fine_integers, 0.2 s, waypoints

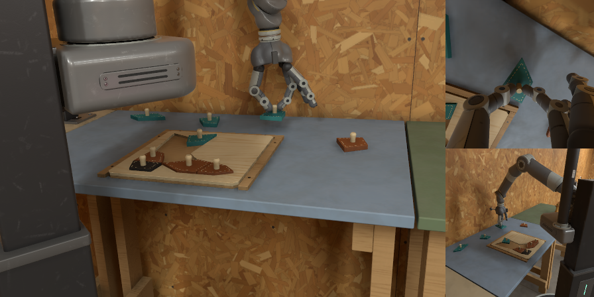R 619 324 72, 6 -3 -100, 88 -47 6, 10, tips 0 -19 175, 30 99 175, 0 14 177, -30 100 173. Base. Camera -173 -687 366, 49 81 -31, 85 -53 -5
61919,32380,7214,26505,15866,540,1019,0,-1904,17539,3034,9912,17471,0,1445,17705,-3034,10017,17326,0,0,0

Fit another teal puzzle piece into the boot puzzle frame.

56375,33426,8996,26158,16444,555,0,0,-1300,17345,3034,9672,17595,0,475,17351,-3034,9417,17626,0,0,0
